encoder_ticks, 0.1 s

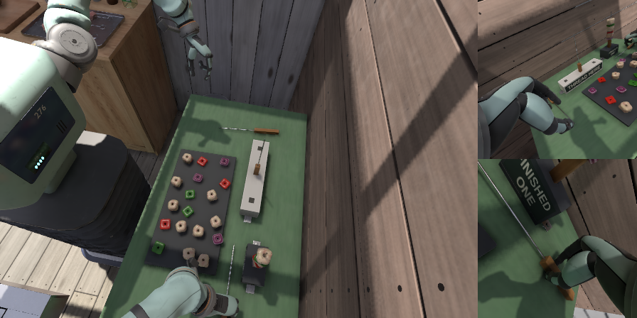R joints 71 59 -84 95 -164 71 -132, 575 -266 14, 1 -26 -97, 100 4 0, 3, tips 13 28 104, 13 52 104, 5 37 57. L joints 56 129 -67 127 158 -34 -9, 363 364 232, -7 -42 -90, -99 17 0, 20, tips 13 -17 104, 12 -62 106, 6 -36 62. Torso joints 236. Base. Camera 566 -229 751, -4 51 -86, 98 17 6
2854,2715,1096,3130,181,2850,543,3,13,28,104,13,52,104,5,37,57,2689,3520,1282,3498,3846,1666,1948,20,13,-17,104,12,-62,106,6,-36,62,236,0,0,2048

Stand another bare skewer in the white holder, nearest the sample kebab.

2860,2725,1100,3140,190,2851,540,0,14,43,98,15,38,99,5,37,56,2689,3520,1282,3498,3846,1666,1948,20,13,-17,104,12,-62,106,6,-36,63,236,0,0,2048
